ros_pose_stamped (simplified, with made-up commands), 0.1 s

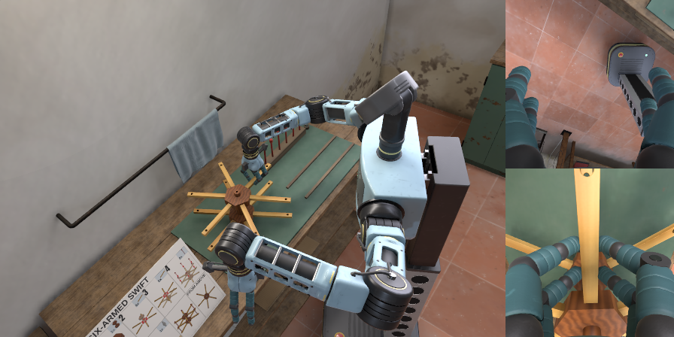R 515 -211 178, -1 1 -100, -87 49 2, 13, tips 19 -15 130, 19 14 130, -19 15 130, -19 -14 130. L 390 419 482, 0 0 -100, 0 -100 0, 112, tips 19 66 131, 19 -66 131, -19 -66 131, -19 66 131. Base. Camera 199 839 1404, 20 -65 -73, -98 -17 -11
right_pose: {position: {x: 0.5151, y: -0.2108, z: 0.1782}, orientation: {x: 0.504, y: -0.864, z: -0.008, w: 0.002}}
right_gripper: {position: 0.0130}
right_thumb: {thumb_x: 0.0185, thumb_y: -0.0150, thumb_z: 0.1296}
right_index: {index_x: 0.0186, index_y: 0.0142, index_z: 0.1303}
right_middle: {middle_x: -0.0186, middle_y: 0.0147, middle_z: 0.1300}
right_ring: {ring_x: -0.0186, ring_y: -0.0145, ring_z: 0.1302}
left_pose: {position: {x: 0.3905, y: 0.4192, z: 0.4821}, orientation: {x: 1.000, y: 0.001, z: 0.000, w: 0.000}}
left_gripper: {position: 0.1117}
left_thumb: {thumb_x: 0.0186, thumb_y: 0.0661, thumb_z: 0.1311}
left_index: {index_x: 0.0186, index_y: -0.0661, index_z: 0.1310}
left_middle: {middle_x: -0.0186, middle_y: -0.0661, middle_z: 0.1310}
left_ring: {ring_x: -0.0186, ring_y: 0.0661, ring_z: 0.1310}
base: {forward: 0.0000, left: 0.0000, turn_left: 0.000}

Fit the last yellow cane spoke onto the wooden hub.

right_pose: {position: {x: 0.5146, y: -0.2109, z: 0.1781}, orientation: {x: 0.504, y: -0.864, z: -0.008, w: 0.001}}
right_gripper: {position: 0.0180}
right_thumb: {thumb_x: 0.0185, thumb_y: -0.0180, thumb_z: 0.1296}
right_index: {index_x: 0.0186, index_y: 0.0172, index_z: 0.1303}
right_middle: {middle_x: -0.0186, middle_y: 0.0178, middle_z: 0.1300}
right_ring: {ring_x: -0.0186, ring_y: -0.0175, ring_z: 0.1302}
left_pose: {position: {x: 0.3905, y: 0.4190, z: 0.4821}, orientation: {x: 1.000, y: 0.001, z: 0.000, w: 0.000}}
